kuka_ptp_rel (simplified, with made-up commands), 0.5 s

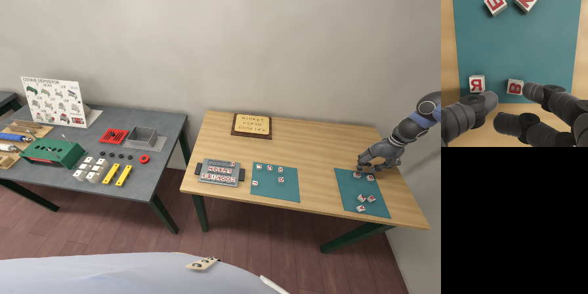R joints 90 52 -108 86 -72 2 28, 800 -466 84, -2 2 -100, -10 99 2, 11, tips 0 -30 177, 15 18 178, -15 -11 160. Torso joints 867. Base. Camera 130 18 798, 60 22 -77, 34 -94 -1

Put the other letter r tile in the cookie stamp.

PTP_REL {A1 -1.88, A2 0.50, A3 -0.49, A4 -5.55, A5 2.22, A6 0.80, A7 6.37}
GRIP(11.5)
